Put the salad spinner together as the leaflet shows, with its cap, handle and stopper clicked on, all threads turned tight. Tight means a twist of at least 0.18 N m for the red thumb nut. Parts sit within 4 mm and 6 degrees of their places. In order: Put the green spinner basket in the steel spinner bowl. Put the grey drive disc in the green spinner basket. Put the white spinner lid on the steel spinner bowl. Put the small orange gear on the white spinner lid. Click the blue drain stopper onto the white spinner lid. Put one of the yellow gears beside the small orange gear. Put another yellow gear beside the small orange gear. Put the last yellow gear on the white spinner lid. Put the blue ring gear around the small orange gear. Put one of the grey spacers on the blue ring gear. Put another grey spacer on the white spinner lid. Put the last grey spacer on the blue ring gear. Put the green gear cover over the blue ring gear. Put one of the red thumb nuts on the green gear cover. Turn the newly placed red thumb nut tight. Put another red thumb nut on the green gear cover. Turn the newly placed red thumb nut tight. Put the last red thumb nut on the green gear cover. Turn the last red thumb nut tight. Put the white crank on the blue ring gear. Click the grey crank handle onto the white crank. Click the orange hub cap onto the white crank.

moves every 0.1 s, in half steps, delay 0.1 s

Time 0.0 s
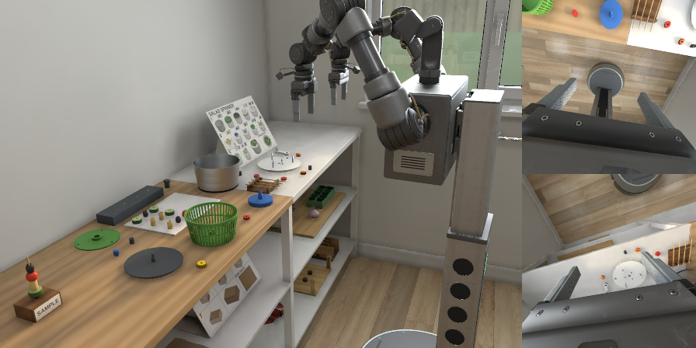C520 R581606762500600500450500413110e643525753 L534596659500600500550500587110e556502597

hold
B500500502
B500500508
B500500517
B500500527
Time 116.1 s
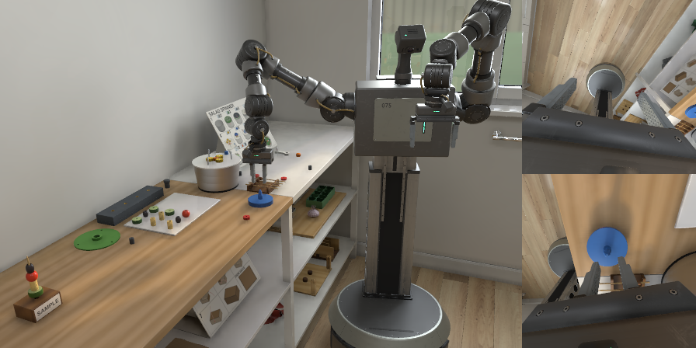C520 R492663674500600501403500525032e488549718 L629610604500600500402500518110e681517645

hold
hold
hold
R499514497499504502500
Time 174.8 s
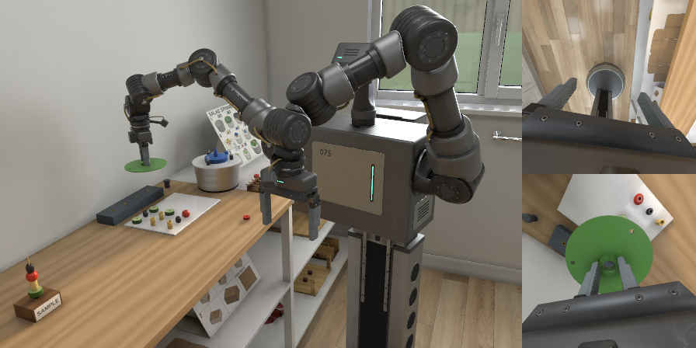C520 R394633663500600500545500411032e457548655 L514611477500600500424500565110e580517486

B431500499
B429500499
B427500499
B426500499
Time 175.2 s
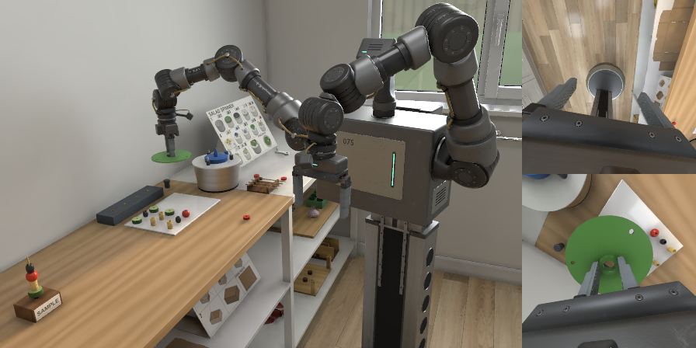C520 R414633687500600500545500410032e477548678 L534610500500600500424500565110e599517509

B427500499
B428500500
B429500500
B432500499
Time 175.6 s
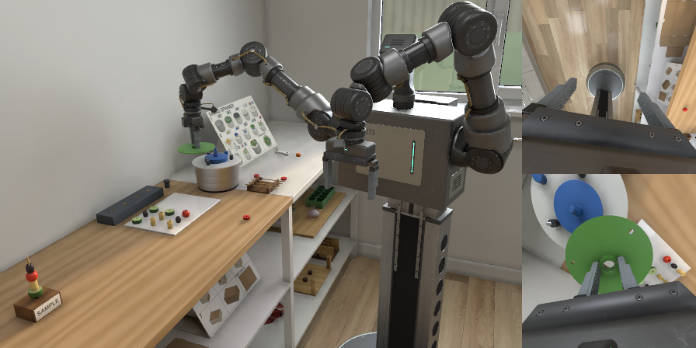C520 R435633710500600500544500410032e497548701 L554610523500600500424500566110e619517532

B435500499
B440500499
B445500500
B450500500
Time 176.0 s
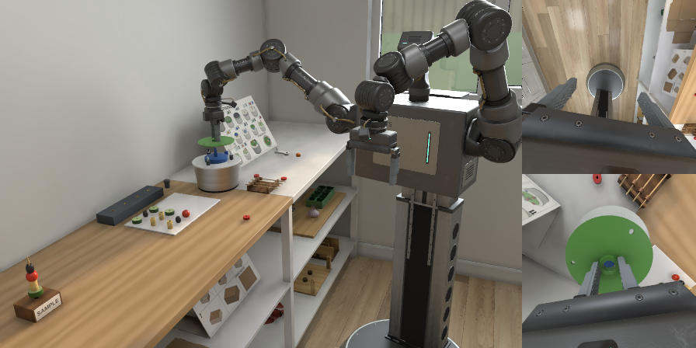C520 R452633731500600500544500410032e515548721 L571610543500600500425500566110e636517552

B457500500
B464500499
B471500499
B479500500
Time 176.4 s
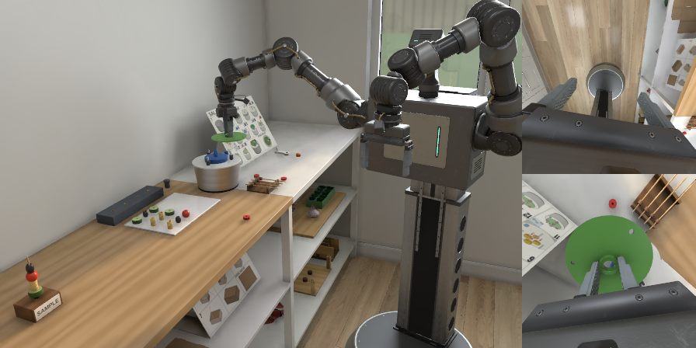C520 R463632743500600500544500410032e525548733 L581610555500600500425500566110e646517564

B487500500
B495500501
B499500510
B500500527
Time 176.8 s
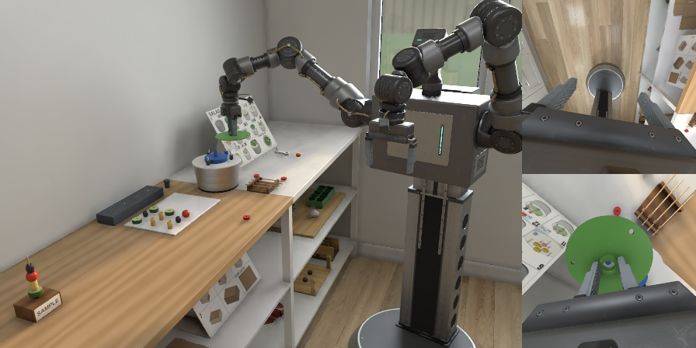C520 R464633744500600500545500411032e527548734 L584610557500600500424500565110e649517566

R498498495 B500500546
R501496494 L506500496 B500500558
B500500563
B500500559
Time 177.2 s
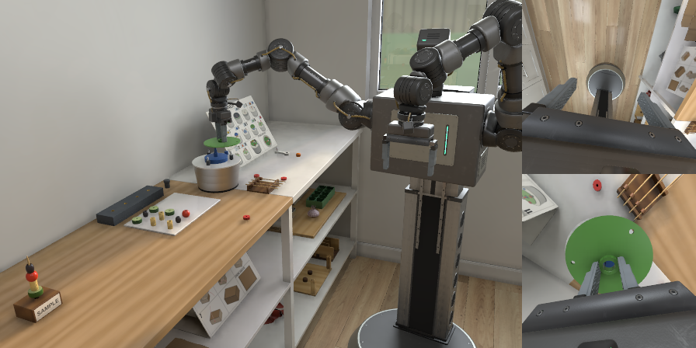C520 R452632713500600500558500419032e515548714 L600610548500600500415500553110e663517568

B500500549
B500500532
L498498504 B500500513
R501500507 L496498505
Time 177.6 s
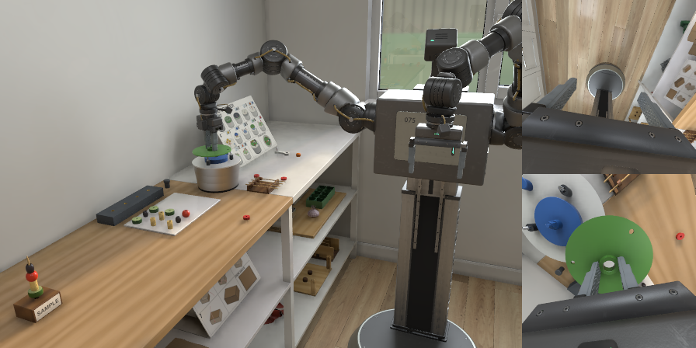C520 R446632692500600500566500425032e509548700 L611611543500600500410500544110e671517570

hold
hold
hold
hold
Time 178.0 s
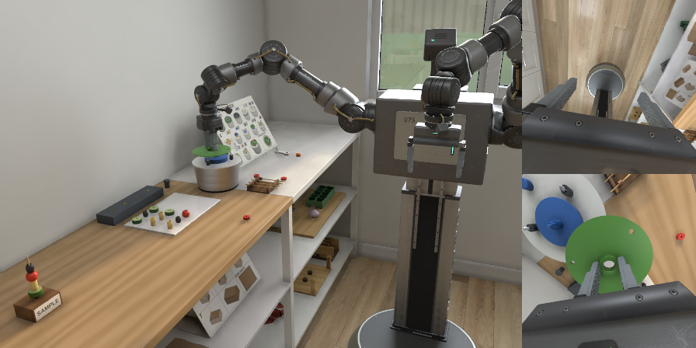C520 R447633694500600500566500425032e510548701 L610610544500600500410500544110e671517570

hold
hold
R500500504
R500500520500498500500
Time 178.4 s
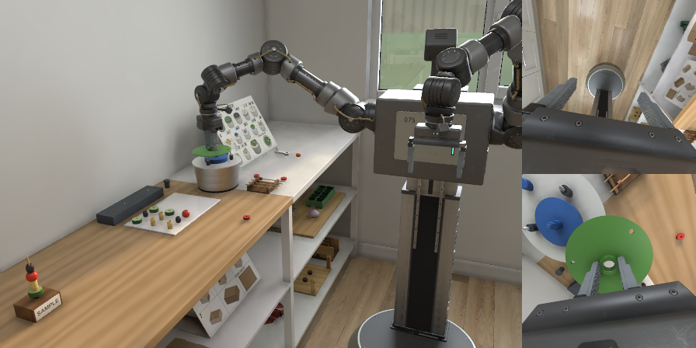C520 R447633694500600500566500425032e510548701 L610610544500600500410500544110e671517570

R502502540500496500500
R503504571500492500500
R503506597500488500500
R503508613500486500500
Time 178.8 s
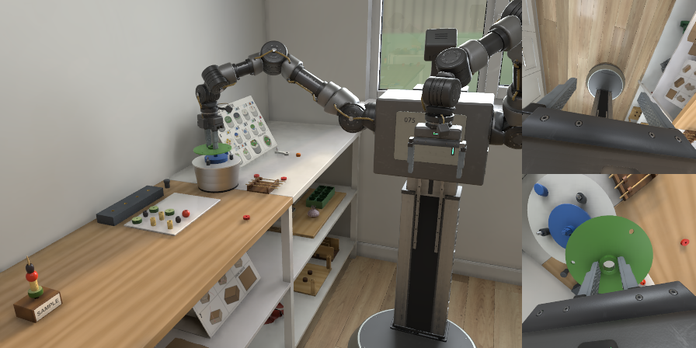C520 R447633706500600500570499428032e511550705 L610610544500600500410500544110e671517569

R501510612500486500500
R501514586502490501500
R502516555502494501500
R500512524502496501500
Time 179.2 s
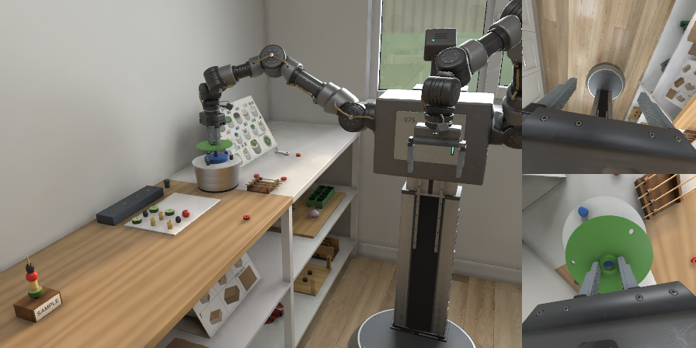C520 R447636724500600500575500434032e511553709 L610610544500600500410500544110e671517569

R501506507
hold
hold
hold
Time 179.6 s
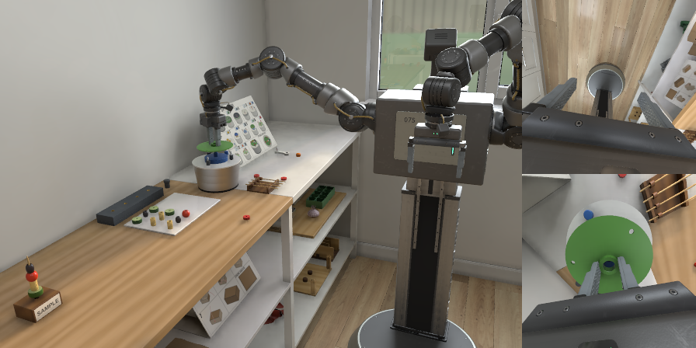C520 R447637725500600500576500434032e510554709 L610610544500600500410500544110e671517570

hold
R502502501
R502506501499502502500
R502510501
R502510501
R503510499
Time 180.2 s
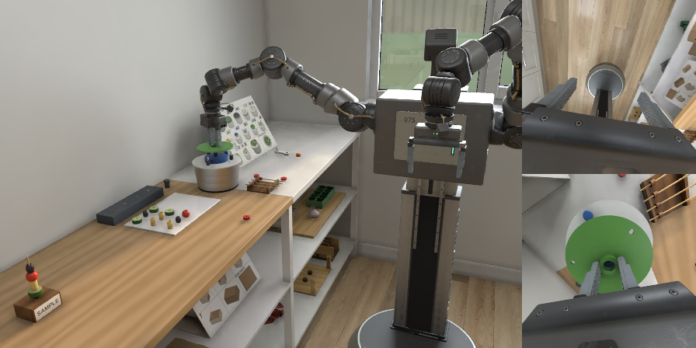C520 R447639725499600500575500434032e511555711 L610610544500600500410500544110e671517570

R501512498
R501512498
R500512500
R500510500
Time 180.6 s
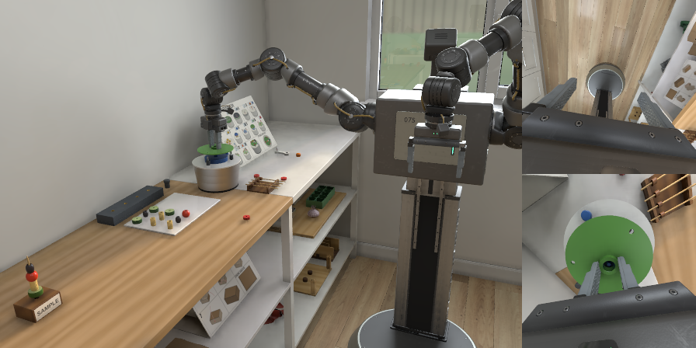C520 R447641725499600500575500434032e511556712 L610610544500600500410500544110e671517570

R500512500
R502512501
R502512501
R500512500
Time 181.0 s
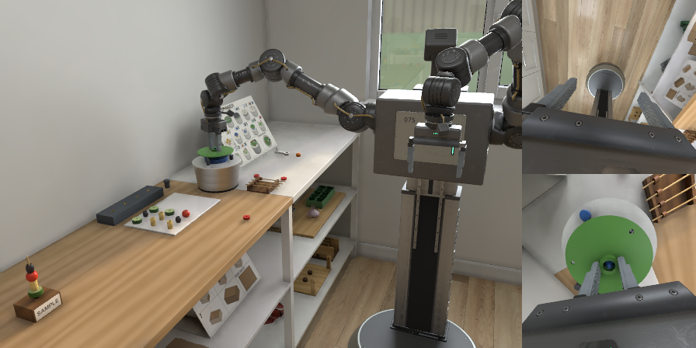C520 R447644725499600500575500434032e510557712 L610610544500600500410500544110e671517570

R501512498
R501512498
R500510500
R500510500
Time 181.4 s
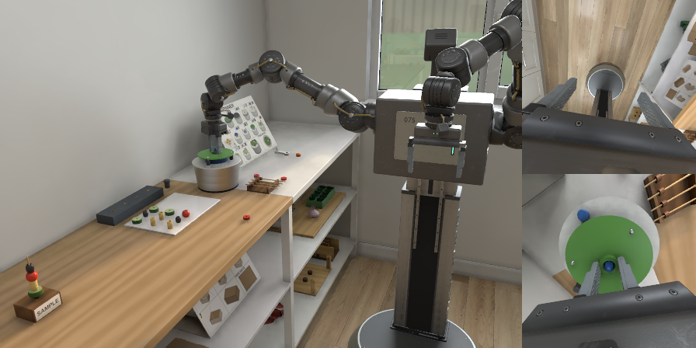C520 R447646725499600500575500434032e510559713 L610610544500600500410500544110e671517570

R500510500
hold
hold
hold
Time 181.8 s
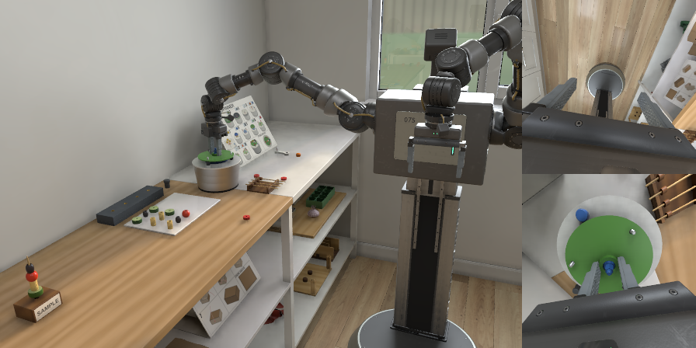C520 R447648725499600500575500434032e510559713 L610610544500600500410500544110e671517570

hold
hold
R502502501500500500511
hold
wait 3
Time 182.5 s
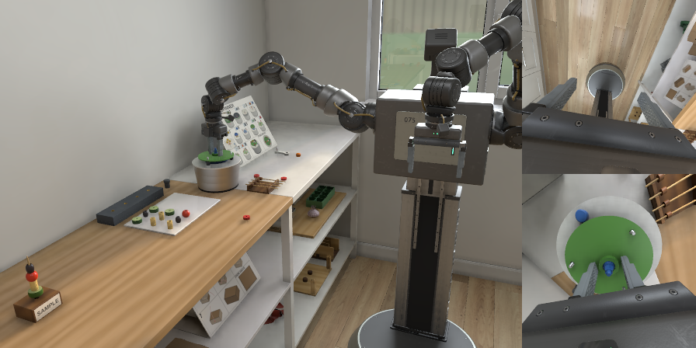C520 R447648725499600500575500434043e510560714 L610610544500600500410500544110e671517570

hold
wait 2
R500482500
R500462500
R501430498500496500500
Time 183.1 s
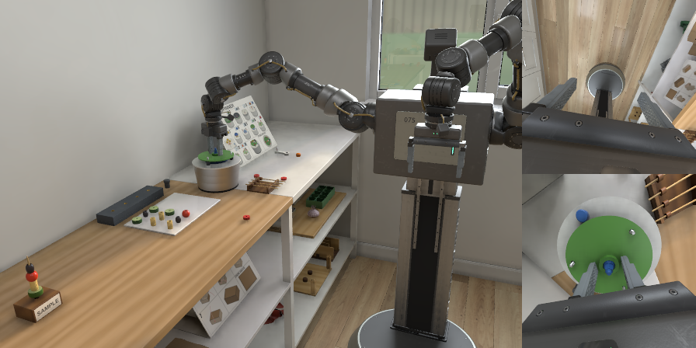C520 R447645725499600500575500434043e510558713 L610610544500600500410500544110e671517570

R504414491500490500500
R516428459500480500500
R529460425500474500497
R537494401500470500500e532456497
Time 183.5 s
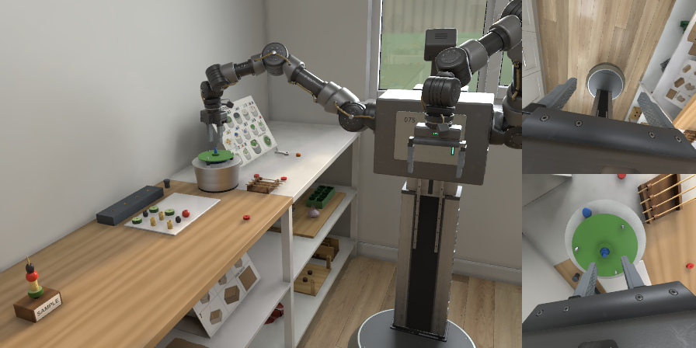C520 R450632718499600500582501443043e514548709 L610610544500600500410500544110e671517570

R539512397498468499500
R539526392498468499500
R538532394498470499500
R537538396500470500500
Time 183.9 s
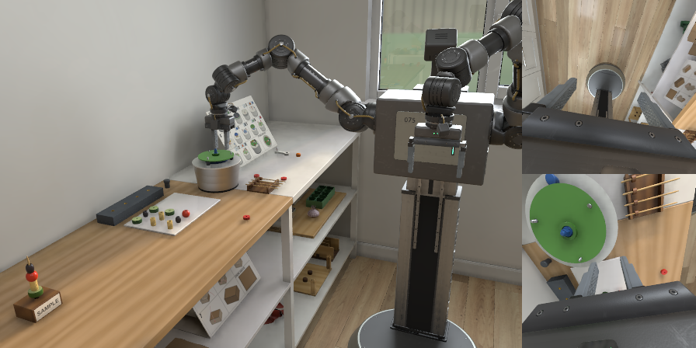C520 R457636697499600500592501461040e518544709 L610610544500600500410500544110e671517570

R538544399500468500500
R537548401498468499500
R537550402499470497500
R537552402499470497500
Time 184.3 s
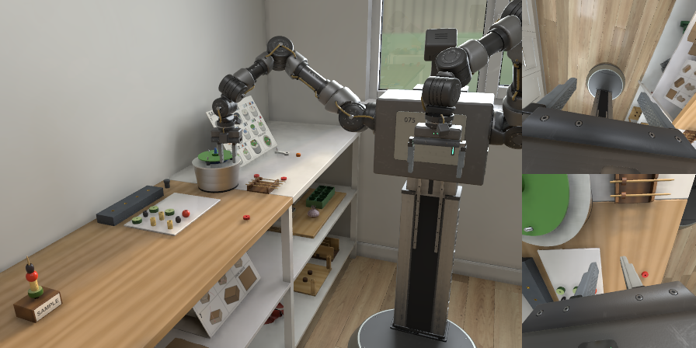C520 R465645678500600500598500481040e514546707 L610610544500600500410500544110e671517570

R537552402500470500500
R536552400500470500500
R536550400500470500500e457528453
R537550402498470499500e456530446
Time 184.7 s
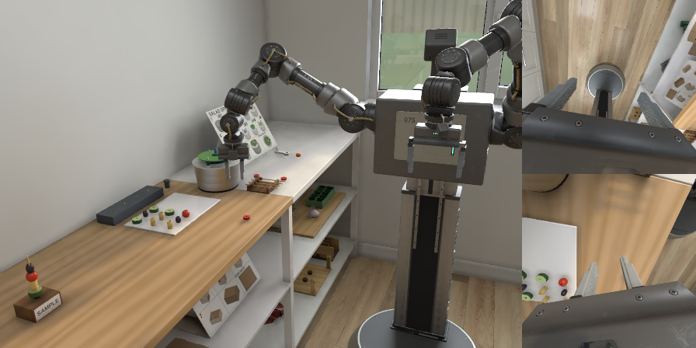C520 R472655659500600500600500501040e506552699 L610610544500600500410500544110e671517570

R537550402498468499500
R534550408498470499500
R530552417500472500500
R522550446500480500500
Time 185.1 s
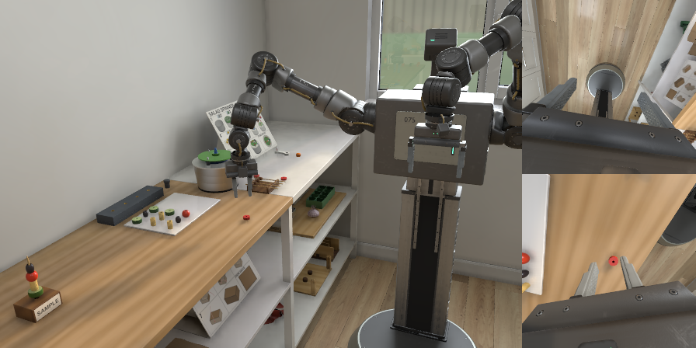C520 R478665641500600500598500521040e498558687 L610610544500600500410500544110e671517570

R512544473
R503526493497496501500
hold
hold
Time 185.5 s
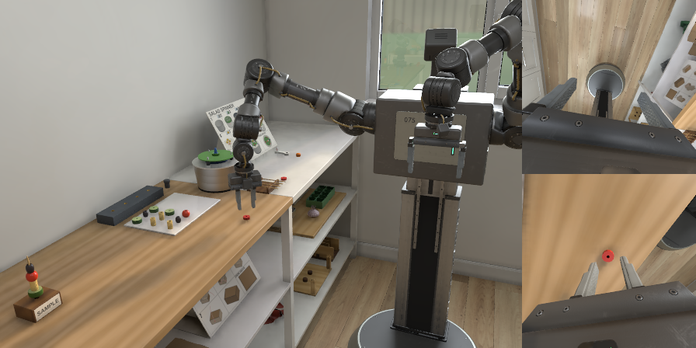C520 R480671638500600500596500527040e495563684 L610610544500600500410500544110e671517570

hold
hold
R498506499500492500500
R498514499500484500500
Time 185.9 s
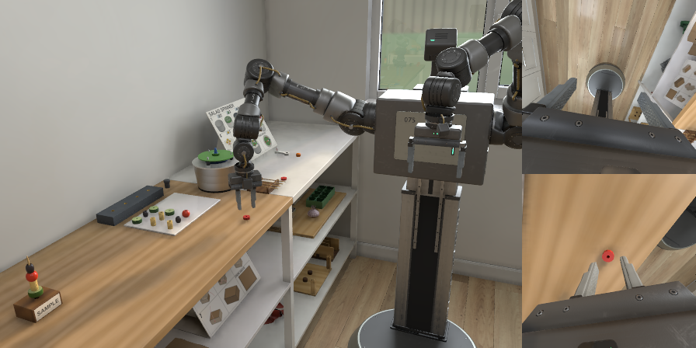C520 R480672637500600500596500528040e495563684 L610610544500600500410500544110e671517570

R498526499501474498500
R498534499501470498500
R500540500500478500500
R500540500
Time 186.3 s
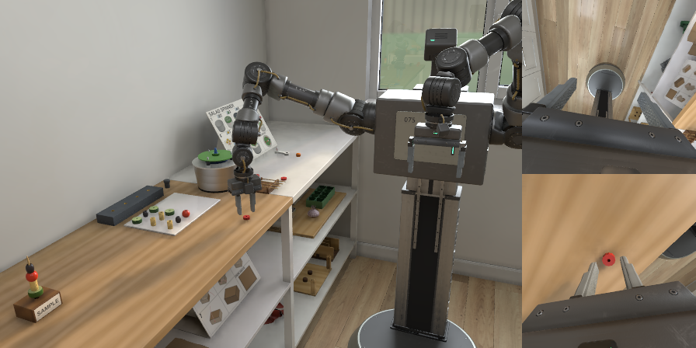C520 R480678637501600500590499544040e493566681 L610610544500600500410500544110e671517570

R500528500
hold
hold
R501498498500500500460
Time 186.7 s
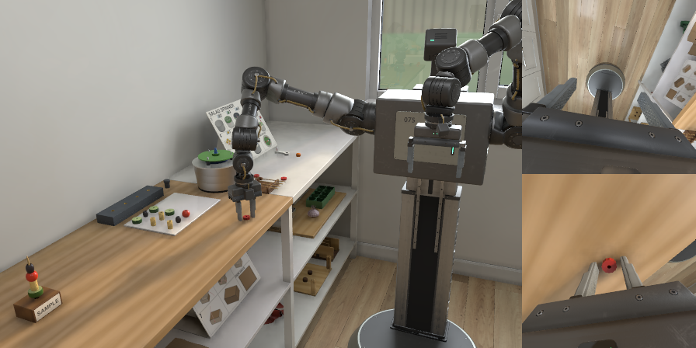C520 R479681637500600500590500544040e492569681 L610610544500600500410500544110e671517570

hold
hold
hold
hold
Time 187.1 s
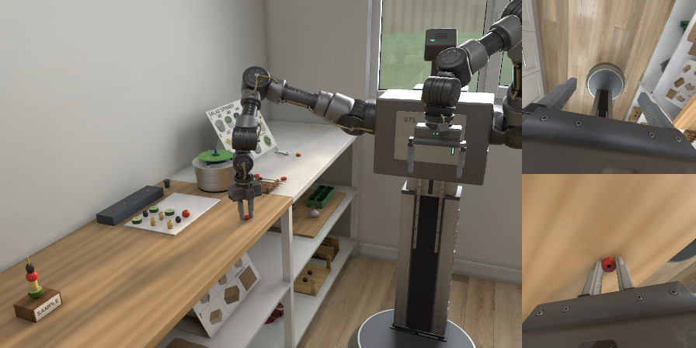C520 R479681637500600500590500544024e492569680 L610610544500600500410500544110e671517570

hold
R502482501
R500462500
R500434500e522452510
R499416502500496500500e529438508
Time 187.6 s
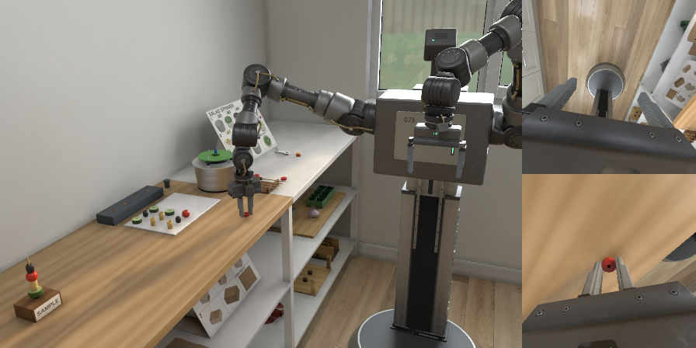C520 R479675637500600500590500544024e494564682 L610610544500600500410500544110e671517570

R490410509500484500500e533436515
R478420514500470500500
R464434523500462500500
R454444530502460501500
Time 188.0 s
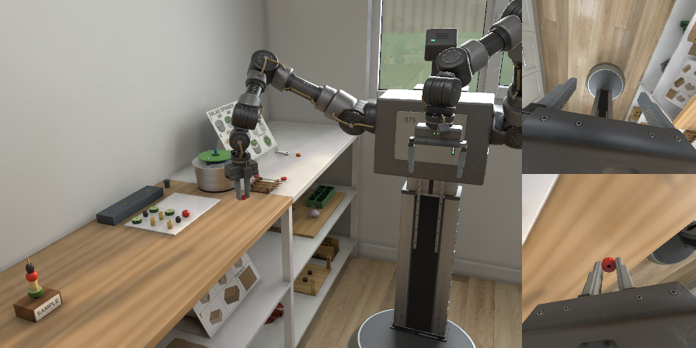C520 R476659640500600499581500559024e500553685 L610610544500600500410500544110e671517570

R448448534502460501500
R448448534500462500500
R449446532500462500500
R449446532500460500500
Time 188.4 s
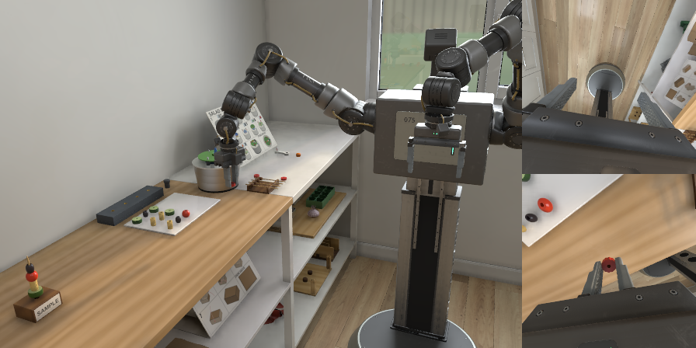C520 R465649646500600500563500578024e504547686 L610610544500600500410500544110e671517570

R447446531502460501500
R447446531502460501500
R449448532500462500500
R455452528500466500500
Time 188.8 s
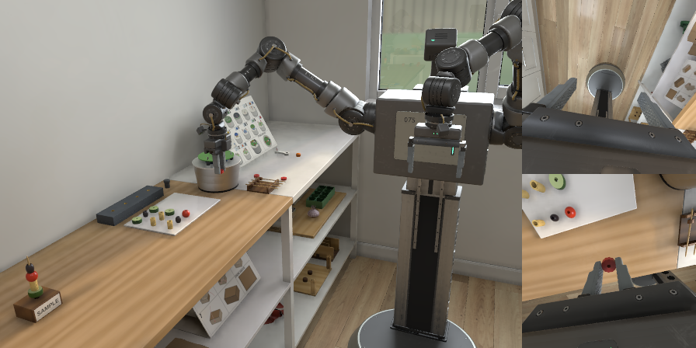C520 R455639652500600500540500592024e507542682 L610610544500600500410500544110e671517570

R465462524500472500500
R476474515502480501500
R488486508
R495494502
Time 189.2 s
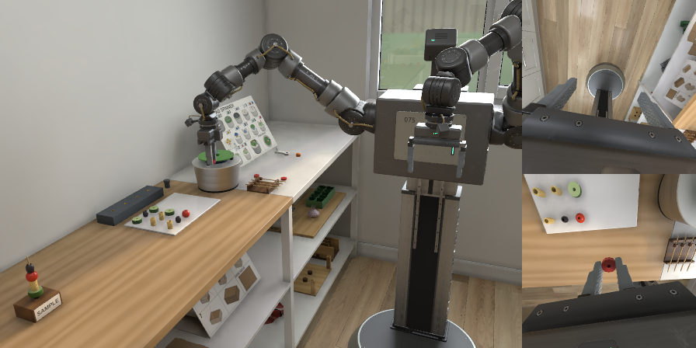C520 R450633655500600501526499596024e508540679 L610610544500600500410500544110e671517570

hold
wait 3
R502502501
hold
hold
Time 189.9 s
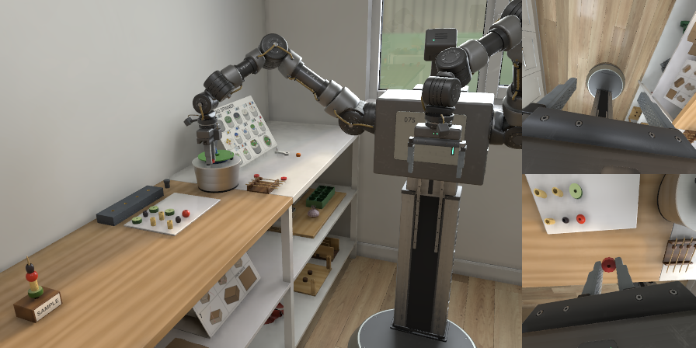C520 R450633656500600501527499596024e508541679 L610610544500600500410500544110e671517570

hold
B500500499
R500500500 B500500489
B500500472
R500500504 B500500454
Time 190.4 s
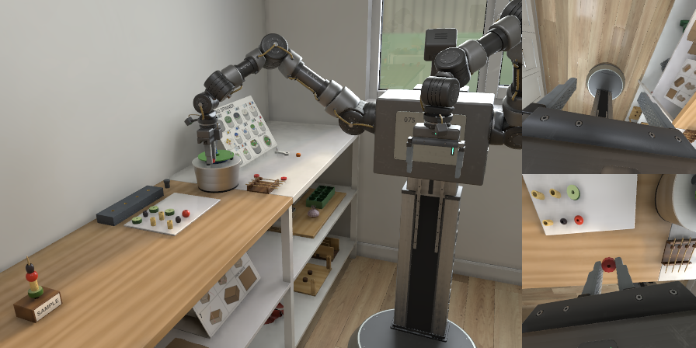C520 R450633662500600501530499595024e509541684 L607611545500600500412500547110e668517569

R499502508497500501500 L496498505 B500500442
R499502508 B500500438
R500500504 B500500443
B500500456
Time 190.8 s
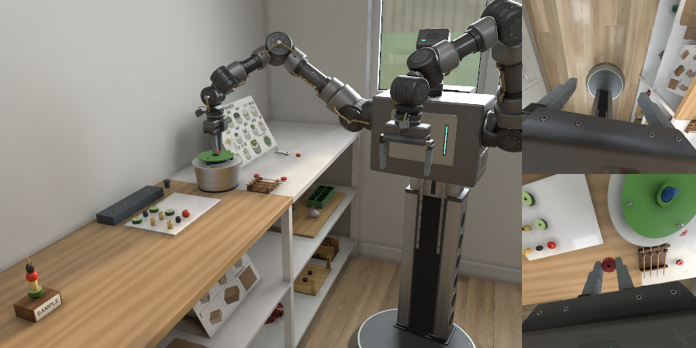C520 R454633697500600499546501589024e517541708 L588610554500600500421500561110e653517566

R502496495 B500500473
hold
R500498491 L504502495
hold
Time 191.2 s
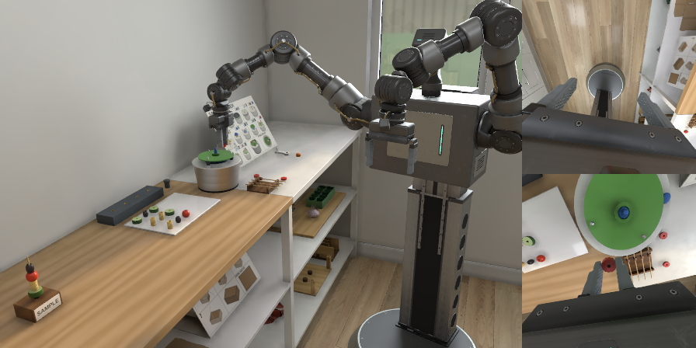C520 R457633705500600500550500587024e519541714 L584610557500600500424500565110e649517566

R501500498
hold
hold
hold
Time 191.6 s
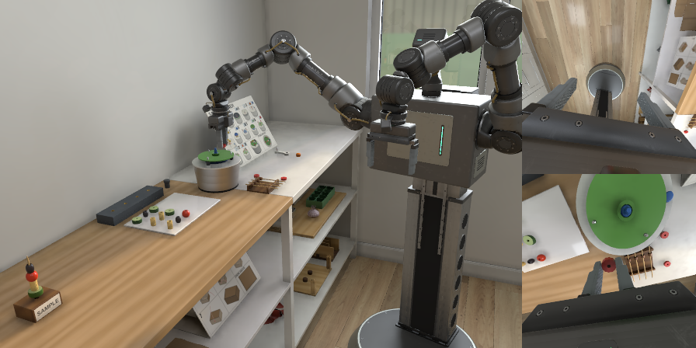C520 R457633705500600500550500587024e519541714 L584610557500600500424500565110e650517566

hold
R497500507500494500500
R490500517500486500500
R483502534500476500500
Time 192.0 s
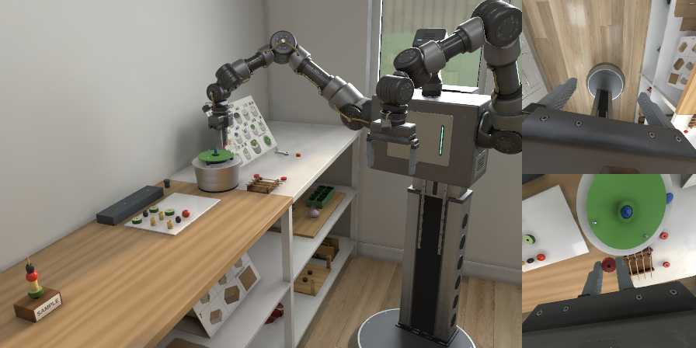C520 R456633706500600500546500589024e519541714 L584610557500600500424500565110e650517566

R476502544500470500500
R473504551500464500500
R469502554500460500500
R469502556500458500500
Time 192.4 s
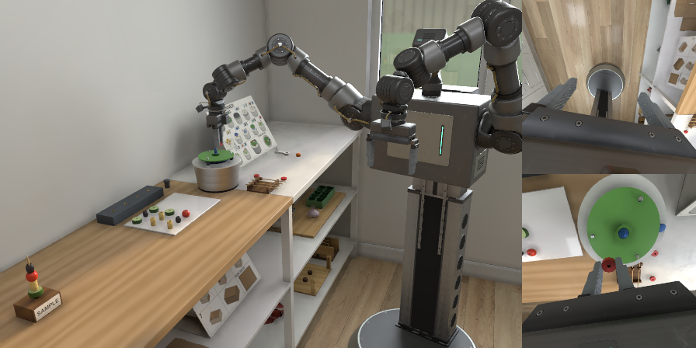C520 R451634715500600500525500597024e516543712 L584610557500600500424500565110e650517566

R469502556502460501500
R470504557502460501500
R470504557499460502500
R469502556499460502500
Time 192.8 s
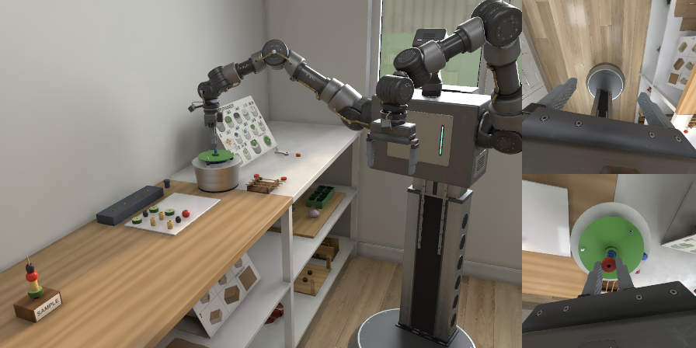C520 R445634726500600500497500600024e512548711 L584610557500600500424500565110e650517566

R469504554500460500500
R473512551502462501500
R476522544500464500500
R485534528500476500500
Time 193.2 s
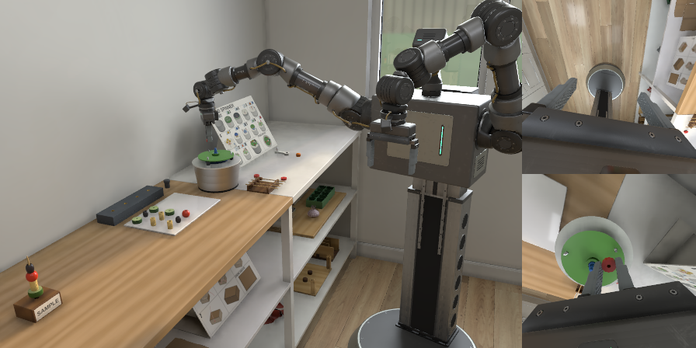C520 R439637736500600500472500596024e507556712 L584610557500600500424500565110e650517566

R494538513
R499528502
R501514498
hold
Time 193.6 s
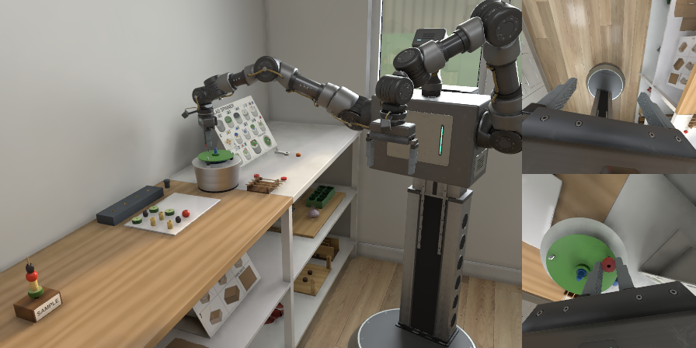C520 R438642738500600500467500594024e506560713 L584610557500600500424500565110e650517566

hold
hold
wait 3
R501496498
hold
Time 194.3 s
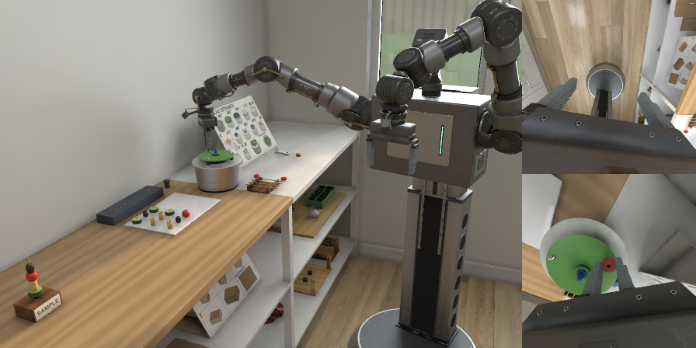C520 R438642738500600500467500595024e506560713 L584610557500600500424500565110e650517566

hold
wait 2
R500502500
R499504502
R499508502
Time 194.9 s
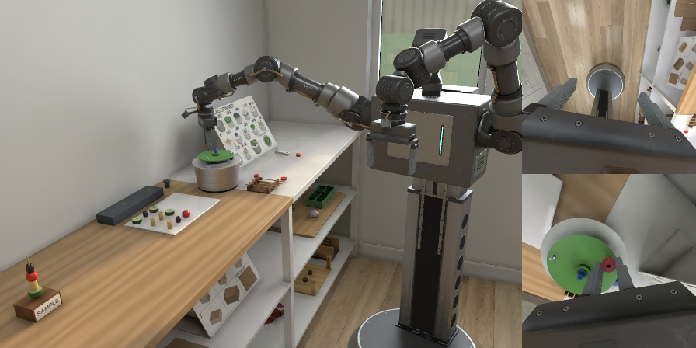C520 R438642738500600500467500595024e506561713 L584610557500600500424500565110e650517566

R500510500
R503512499
R503512499
R500512500
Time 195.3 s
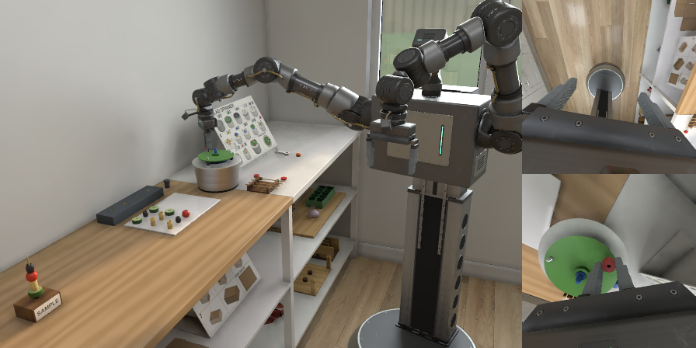C520 R438644738500600500467500595024e505561713 L584610557500600500424500565110e650517566

R500512500
R500510500
hold
R500500500
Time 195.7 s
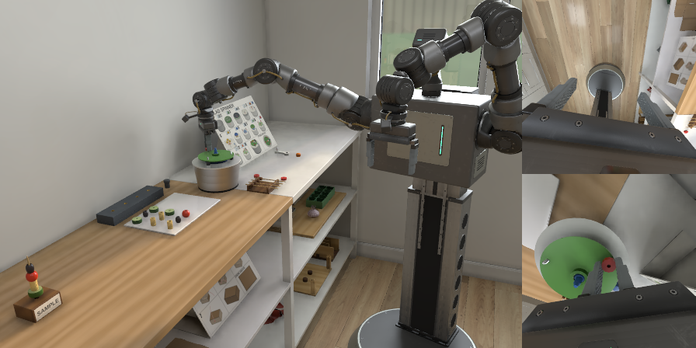C520 R438646738500600500467500595024e505562714 L584610557500600500424500565110e650517566

hold
hold
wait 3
R500500500499544502500
R500500500499586502500
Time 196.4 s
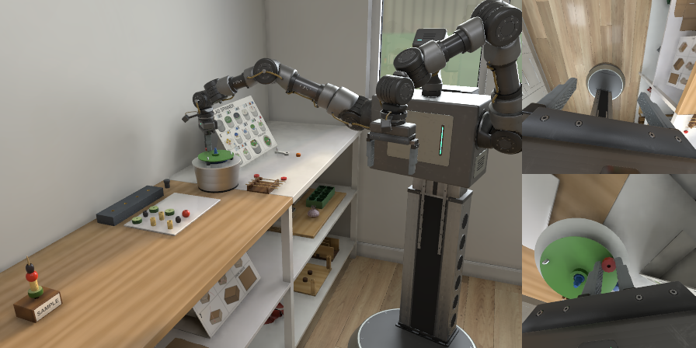C520 R438646738500600500475500597024e505562714 L584610557500600500424500565110e650517566

R500500500500612500500
R500500500500616500500
R500500500500616500500
R501500498500616500500
